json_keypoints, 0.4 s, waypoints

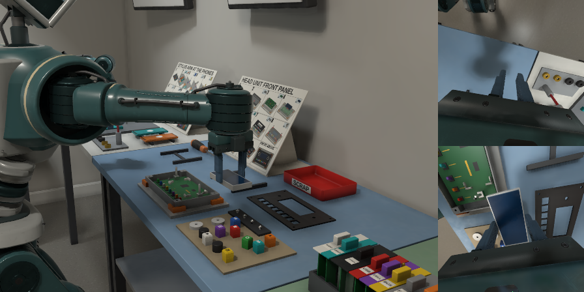R 452 -239 92, -1 0 -100, 99 -17 0, 57. L 401 353 130, -1 0 -100, 19 98 0, 23. Base. Camera -311 -1129 507, 61 75 -27, 78 -63 0
{"right": {"points": [452.4, -238.4, 212.2, 413.8, -232.1, 92.4, 489.8, -245.0, 92.0]}, "left": {"points": [402.1, 353.6, 249.9, 405.5, 374.7, 129.8, 397.2, 332.3, 129.9]}, "base": [0.0, 0.0, 0.000]}

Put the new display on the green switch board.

{"right": {"points": [423.9, -115.5, 212.0, 390.2, -109.6, 92.1, 456.7, -122.3, 91.8]}, "left": {"points": [402.0, 353.7, 250.2, 405.4, 374.7, 130.1, 397.1, 332.2, 130.2]}, "base": [-0.1, -0.1, 0.000]}
